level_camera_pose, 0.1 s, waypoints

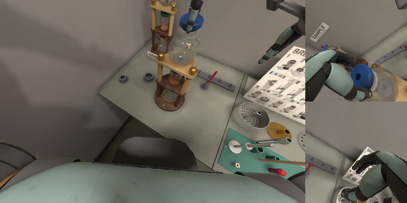R 333 211 249, 0 100 0, 80 0 60, 45, tips 12 11 104, 20 68 105, 6 68 105. L 93 136 285, 0 100 0, -31 0 -95, 50, tips 13 -8 104, 20 -70 105, 6 -70 105. Base. Head 4 55. Camera 1322, -1 90 43, 100 1 0
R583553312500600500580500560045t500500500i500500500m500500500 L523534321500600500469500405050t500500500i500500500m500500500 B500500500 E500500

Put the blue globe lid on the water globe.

R583553312500600500581500559045i500501500 L523536322496600501469500405035t501483498i499508499m500509498
